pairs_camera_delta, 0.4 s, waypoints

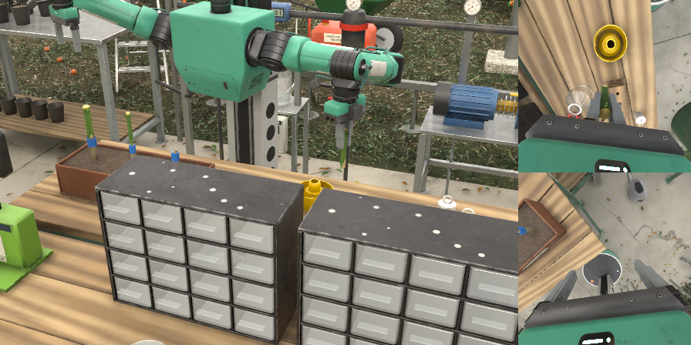R -613 -414 1963, 2 88 48, -66 -35 67, 110. L 220 -79 1583, 3 88 47, 74 -33 58, 16. Base. Camera 909, -2 -88 -47

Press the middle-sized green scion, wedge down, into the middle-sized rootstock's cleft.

R: position x=+0 y=+0 z=+0 rotation rx=+0.0 ry=+0.0 rz=-0.1 | L: position x=-147 y=-34 z=+15 rotation rx=+0.8 ry=+18.1 rz=+10.0 grip=-3 | base forward=+0 left=+0 turn_left=+0.0
